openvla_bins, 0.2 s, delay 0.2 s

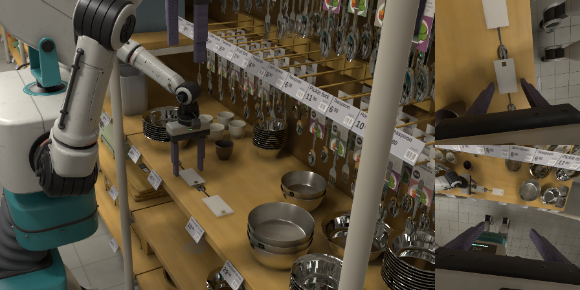R -69 -211 1099, -2 89 45, 46 41 -78, 128. L -94 77 1631, -2 89 45, -89 19 -42, 74. Camera 829, 2 -89 -45

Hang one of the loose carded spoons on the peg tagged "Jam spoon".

128 128 128 128 128 128 255 128 128 128 128 128 128 148
